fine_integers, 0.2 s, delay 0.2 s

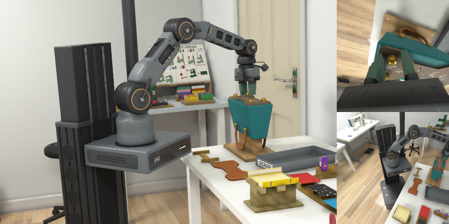R 291 494 240, 1 1 -100, 96 -27 1, 34. Base. Camera 1114 -1377 543, -54 82 -18, 84 54 -6
29098,49403,24004,25000,18957,234,3381,0,0,0

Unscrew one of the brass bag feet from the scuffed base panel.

28994,49370,23879,23767,20494,232,0,11,0,1
